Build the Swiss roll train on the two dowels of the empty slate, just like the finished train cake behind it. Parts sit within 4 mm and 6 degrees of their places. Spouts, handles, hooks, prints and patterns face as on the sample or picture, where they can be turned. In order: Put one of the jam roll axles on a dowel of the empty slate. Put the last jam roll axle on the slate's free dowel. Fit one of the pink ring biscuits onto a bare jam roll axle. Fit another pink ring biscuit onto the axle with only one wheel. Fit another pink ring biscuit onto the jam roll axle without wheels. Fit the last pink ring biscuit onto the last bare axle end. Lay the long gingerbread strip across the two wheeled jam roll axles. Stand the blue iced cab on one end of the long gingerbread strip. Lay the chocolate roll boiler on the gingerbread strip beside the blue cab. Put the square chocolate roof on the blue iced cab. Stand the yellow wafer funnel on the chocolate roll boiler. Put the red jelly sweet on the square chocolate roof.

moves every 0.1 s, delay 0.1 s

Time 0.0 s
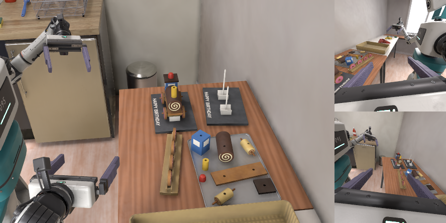C537 R451653406512535593599496489128e398689333 L409663532532525409410478462128e330690571

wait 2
L501501499
L503502498499500501500e504502500
L505502496499501503500e507503500
L507503495499501504500e510503501
L509505493499501504500e512504500
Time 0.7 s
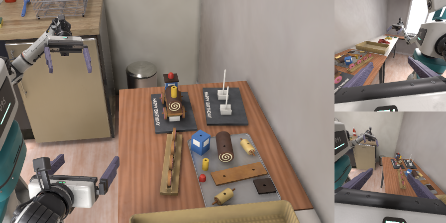C537 R451653406512535593599496489128e398689333 L410664531531525408410475463128e333691571

L511506492498501505500e514506500
L513506490498501506500e517506500
L515507487499502507500e520506500
L516507485499502508500e522505500
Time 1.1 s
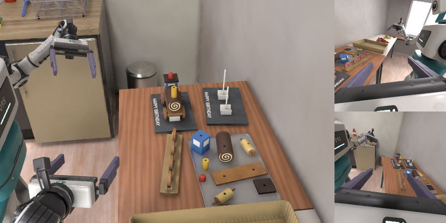C537 R451653406512535593599496489128e398689333 L415667527527525407412467466128e340693571

L517507483500502508500e524504500
L518508481501503509500e526503500
L519508479501503509500e529502499
L520508477502502510500e530502498
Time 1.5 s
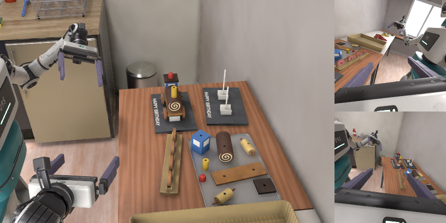C537 R451653406512535593599496489128e398688333 L423670519518529406415456470128e352695571

L521507476503501510500e532501497
L522507475504501510500e534500496
L523507474505500511500e536498495
L524507473507500511500e537495494
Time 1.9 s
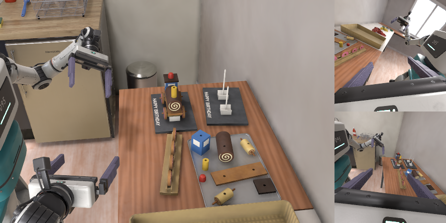C537 R451653406512535593599496489128e398689333 L432674508511536407423444470128e367694570

L524506472508500510500e538492493
L523506471510499509500e537489493
L522506471511498508500e536485493
L521505472512497507500e535482493
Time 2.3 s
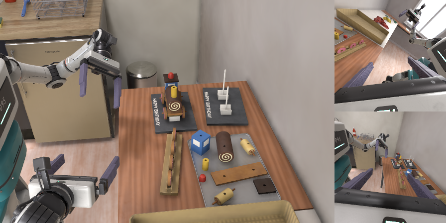C537 R451653406512535593599496489128e398689333 L442676496504549413432438462128e384689567

L521506475514496506500e535478492
L520506478515495505500e533475492
L520505481516494504500e530472492
L520504484517493502500e528470492
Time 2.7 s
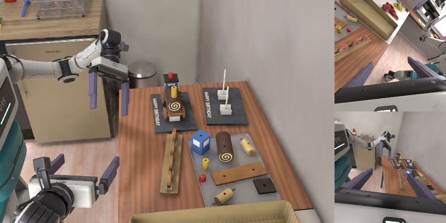C537 R451653406512535593599496489128e398689333 L451679485503567426440442445128e399678563

L520504488517492500500e524469493
L520503492516491499500e521469493
L520501497516490498500e518468493
L520500500515490497500e515468493
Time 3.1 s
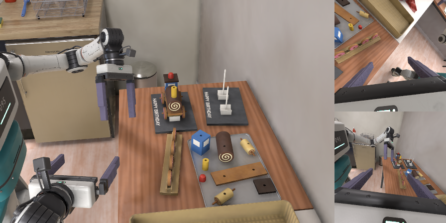C537 R451653406512535593599496489128e398689333 L460681481510584446449458425128e409664559

L520499503514490496500e511469495
L519497506513490495500e510472493
L518495507512490494500e508474493
L517494508511490494500e506473495
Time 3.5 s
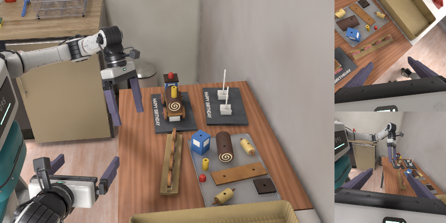C537 R451653406512535593599496489128e398688333 L469680482522592467459478411128e413652556

L515494509510491495500e504475495
L514494509508493495500e504481494
L512494509507494495500e502484496
L509495508505495496500e501486497
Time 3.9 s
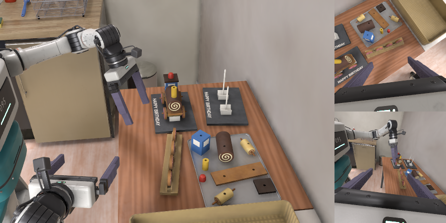C537 R451653406512535593599496489128e398688333 L475677486532593484470494405128e415643554

L506495505503496497500e501490497
L504497503502498498500e500494499
L502499502
hold
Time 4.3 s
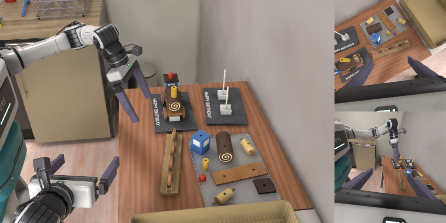C537 R451653406512535593599496489128e398689333 L478676488536593490475500403128e415640554

hold
hold
B500500503
B500500511
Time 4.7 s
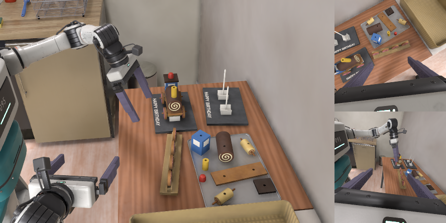C537 R451653407511535593599496489128e398689333 L477676489536593490475500403128e414640554

L500500500 B500500524
R500500501 L500500501 B500500537
L500500501500499500500 B500500548
R500500501 L499500501 B500500557
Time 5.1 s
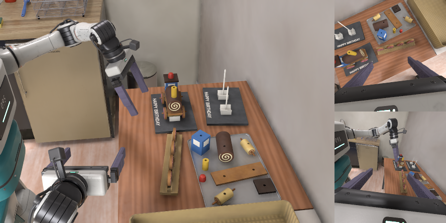C537 R455653418502535594600496500128e410689339 L473676502537593494485500401128e403640561

R500500501 B500500565
L500500501 B500500571
L500500501 B500500574
B500500576
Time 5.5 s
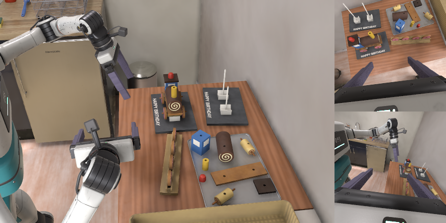C537 R459653442482535592598496521128e431689355 L458676528538593502507500400128e378640571

R500500500 B500500575
B500500572
B500500567
B500500560
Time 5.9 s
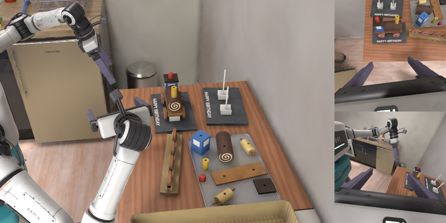C537 R458653464464535587592496539128e446689371 L441676548536593509526500403128e357640574

B500500552
B500500541
L501500499 B500500529
R501500499 B500500517
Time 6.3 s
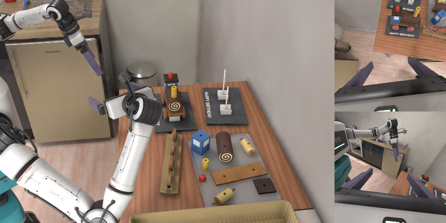C537 R454653481451535580585496553128e458689390 L424676562535593515540499409128e334640574

R501500498 L502500499 B502500506
B509500500
B520500499
B533500500
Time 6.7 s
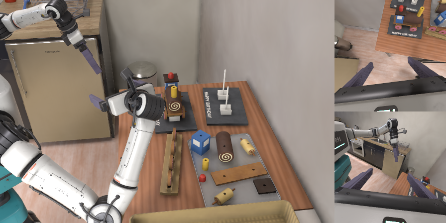C537 R457653484451535580584496554128e461689394 L426675565535593516541500409128e336640577

B544500500
L501501501 B552500501
B558500501
B563500501
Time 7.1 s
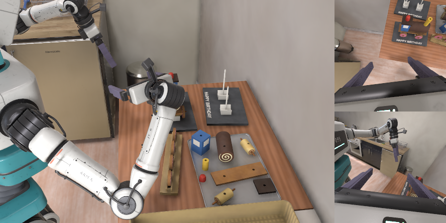C537 R472653500451535580584496554128e477689409 L441675580534593516542500409128e352640592

B565500500
B564500500
B561500501
B557500501
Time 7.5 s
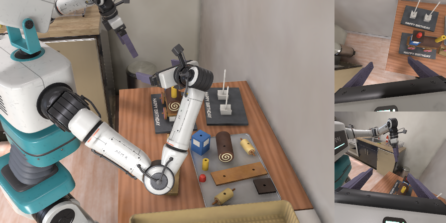C537 R492653520451535580584496554128e497689429 L461676600534593515542500409128e371640612

B550500500
B540500500
B529500500
B518500500
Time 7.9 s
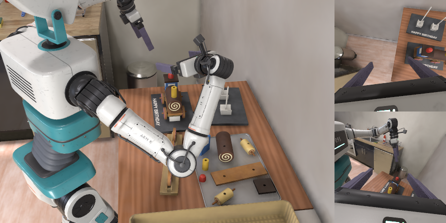C537 R505653533450535580584496554128e510689442 L474676614534593515542500409128e384640625

hold
R499499499 B500500496
B499500488
B500500480
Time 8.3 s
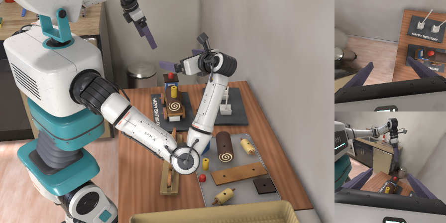C537 R506653532452535580585496553128e510689442 L477675613535593515540500408128e387640626

B501500472
B501500464
R500500499 L500500499500501500500 B500500457
B500500450
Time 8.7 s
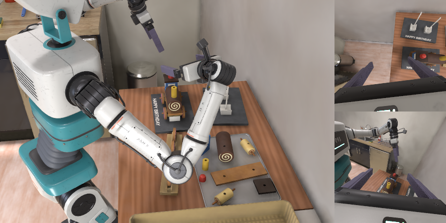C537 R509653523459535584589496545128e506689434 L487676606536593512532500405128e396640627

R500500499 L501500499 B500500444
B500500438
R500500499 B500500433
B500500429
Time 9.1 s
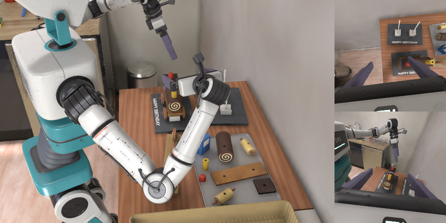C537 R511653499477535591596496526128e489689412 L506676586537593504512500401128e424640624

B500500425
B500500421
B500500419
B500500418
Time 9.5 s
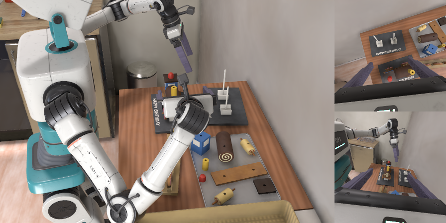C537 R508653473499535594600496503128e465689393 L523676558537593495488500401128e452640614

B500500418
B500500417
B500500418
B500500420
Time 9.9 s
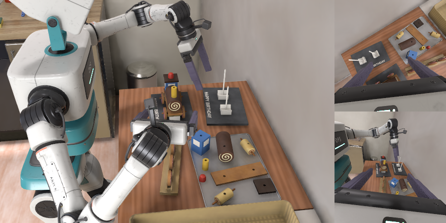C537 R498653446522535591597496478128e436689379 L534676525535593486464500407128e479640597

B500500423
B500500425
B500500429
B500500434
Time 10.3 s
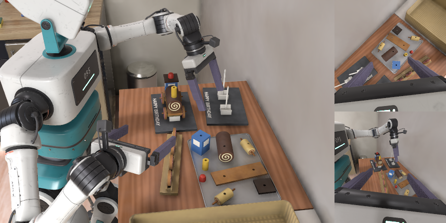C537 R483653425542535584590496456128e408689374 L536676493531593479443500418128e499640576

B500500440
B500500446
B500500452
B500500458
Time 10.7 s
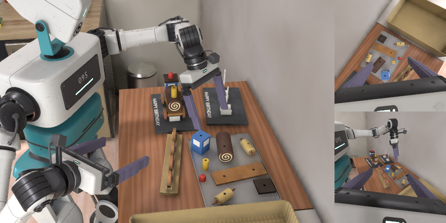C537 R469653411556535575581496442128e387689374 L533676470527593474430500428128e510640558

L500500501 B500500465
R501500501 B500500474
B500500482
B500500489
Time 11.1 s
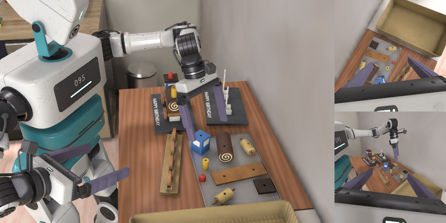C537 R461653406562535570576496435128e376689375 L530676459524593472425500434128e515640548

L500500501
hold
hold
hold
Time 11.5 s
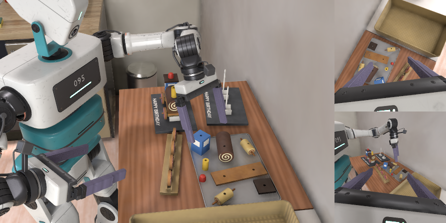C537 R461653406562535570576496435128e375689375 L529676458524593471424500435128e515640548

hold
L501504498500500500460
L503510495501500501460
L506518491502501502460
L509526487503501502500
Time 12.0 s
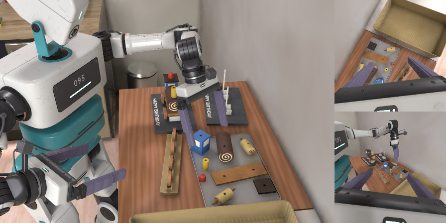C537 R461653406563535570575496435128e375689375 L531680456523593473424499435121e515641545

L512533483503501502460
L513537480503501502472
L513539480503501502500
L512538481503501502500
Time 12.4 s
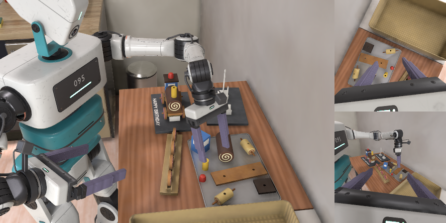C537 R461653405563535570575496435128e375689375 L536695448519596477423500437076e515647536

L512536482503501502500
L511535483503501502500
L510532485502501502500
L508528488
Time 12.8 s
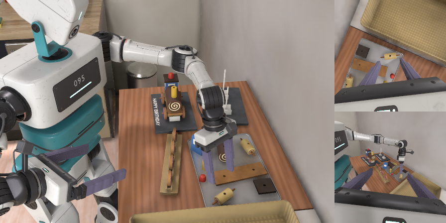C537 R461653405563535570575496434128e375689375 L541711441514597482422500438071e512653525

L506520492501500500500
L503513495
L501506497
hold
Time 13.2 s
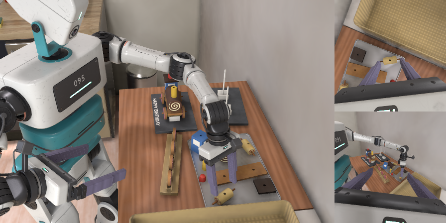C537 R461653405563535570575496435128e375689375 L542717438514598483422500438071e511655522

hold
L501504501498500499500
L501510501497500498500
L500515501
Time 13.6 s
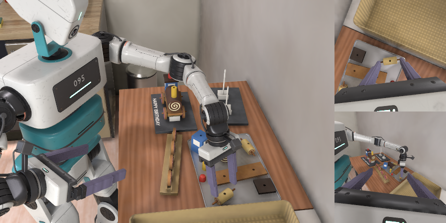C537 R461653405563535570575496435128e375689375 L543719439516597481422500438071e511657524

L499517500498501499497
L500515500499501500496
L501510500
L500504500
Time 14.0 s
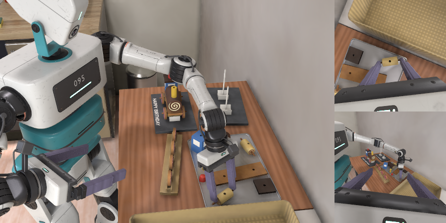C537 R461653406563535570575496435128e375689375 L543725438516597479421499439071e511660525

hold
L500500500500499500497
hold
L500500500500500500497
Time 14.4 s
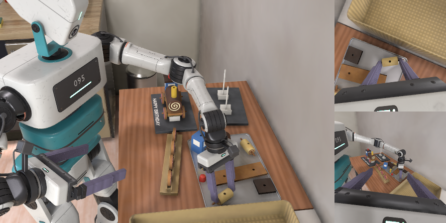C537 R461653405563535570575496435128e375689375 L543726438516597479422500438064e511660525

hold
L500500500500500500497
hold
L500500500500500500497
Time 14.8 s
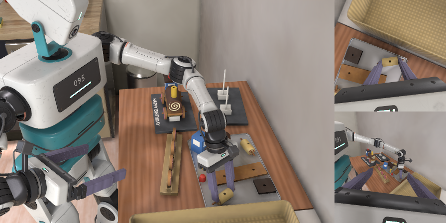C537 R461653405563535570575496435128e375689375 L543726438516597479421500438057e511660525

hold
hold
L500500500500500500496
L500500500500500500509
L500500500500500500497
L500500500500500500496
L500500500500500500509
L500500500500500500509
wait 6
L500495500
L500490503
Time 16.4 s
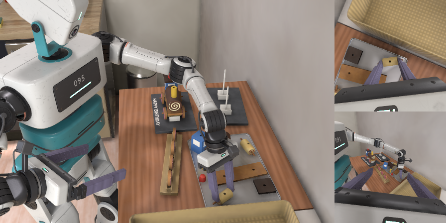C537 R461653405563535570575496435128e375689375 L542726439516597479421500438055e511660525

L502484512500502500500
L504481522499504500500
L505480533498506500497
L506482542499507500496
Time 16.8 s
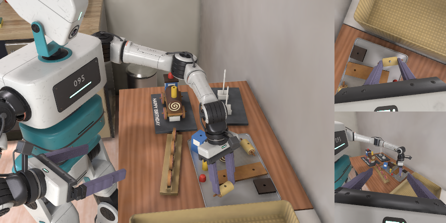C537 R461653405563535570576496435128e375689375 L544718445516596477419499441055e514657536

L507483546499508500509
L507484547499508500500
L507485548499508500497
L507486548499508500500
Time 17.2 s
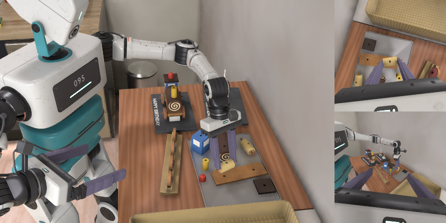C537 R461653405563535570576496435128e375689375 L546711465514595473413499451054e514655557

L507486548499508500500
L507486548499508500509
L507487548499508500500
L507487548499508500497
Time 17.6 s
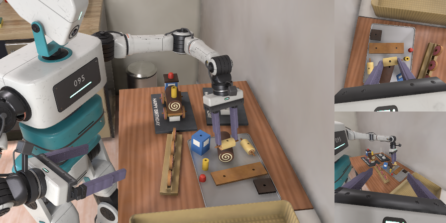C537 R461653405563535570576496435128e375689375 L549705486511595470407499462053e510653576

L507486548499508500496
L507487548499508500509
L507487548499508499500
L507486547499508499500
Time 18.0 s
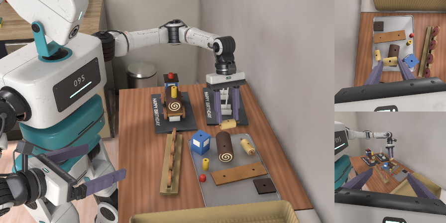C537 R461653405563535570576496435128e375689375 L552699507508594467403499474053e502652590

L507486547499508500497
L507487546498508500500
L506488545499508500500
L506489544499507500497
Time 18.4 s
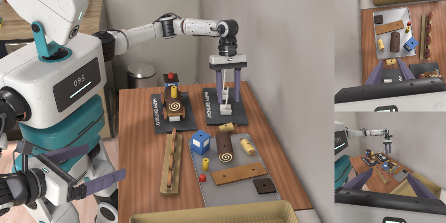C537 R461653405563535570575496435128e375689375 L555693528504593463401499486050e495650599

L506489542499507499500
L506491537499506499497
L503495521
L501499506501501500497
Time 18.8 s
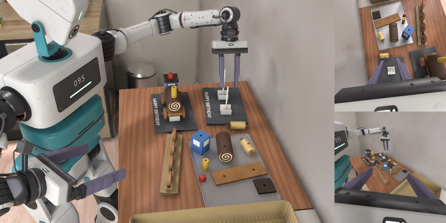C537 R461653406563535570575496435128e375689375 L558688545502592461400500495043e492649603

hold
L500501499500500500497
hold
L500500500500500500497
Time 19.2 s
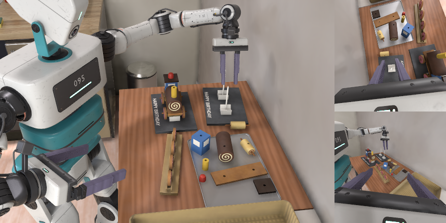C537 R461653405563535570575496435128e375689375 L558689545501592461400500496037e492649603

hold
L500500500500500500497
hold
L500501500500500500497
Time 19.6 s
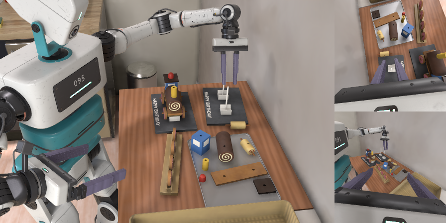C537 R461653405563535570575496435128e375689375 L558689545501592461400500496031e492649603

L500500500
L500500500500500500497
hold
L500500500500500500497
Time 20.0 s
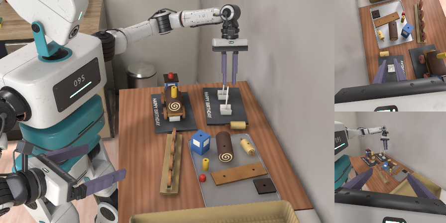C537 R461653405563535570575496435128e375689375 L558689545501592461400500496025e492649603

hold
L500500500500500500497
hold
L500500500500500500497
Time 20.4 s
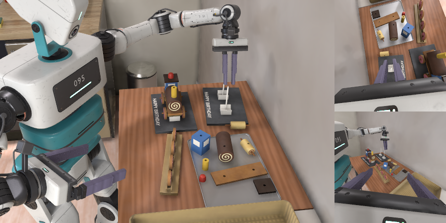C537 R461653405563535570575496435128e375689375 L558689545501592461400500496019e492649603

hold
L500500500500500500497
hold
L500500500500500500497
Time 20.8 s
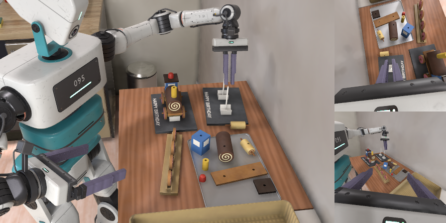C537 R461653405563535570575496435128e375689375 L558689545501592461400500496013e492649603

hold
L500500500500500500497
hold
L500501499500500500540
